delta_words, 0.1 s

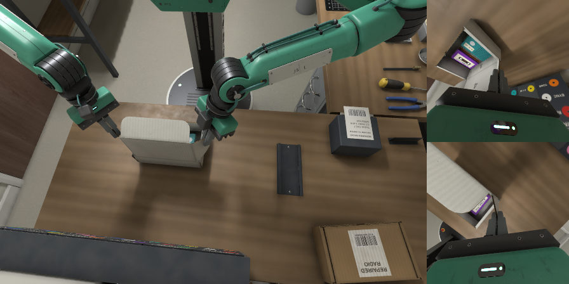R -313 593 289, 21 94 -28, -73 -4 -68, 2. L -51 594 258, -31 91 -26, 56 -4 -83, 2. Base. Camera 752, -5 92 39, 100 5 0

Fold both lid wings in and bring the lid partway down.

R right 9 down 1 away 5 cw 9 tipright 1 close 2 L left 1 down 1 away 6 ccw 9 close 2 B500500500
